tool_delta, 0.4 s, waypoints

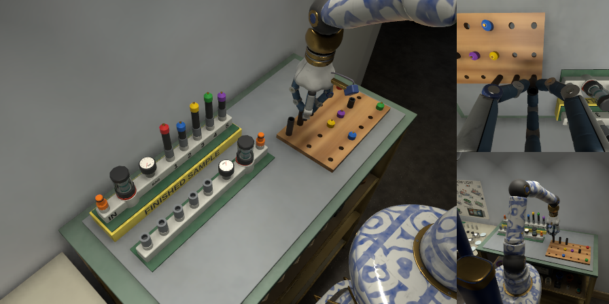R 185 635 657, -1 100 1, -96 0 -29, 11, tips 0 -14 146, 12 7 146, -12 7 146. Base. Camera 770, -1 77 64, 100 1 0

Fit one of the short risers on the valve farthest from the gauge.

R575631496500501500489t500515492i482490488m519490488
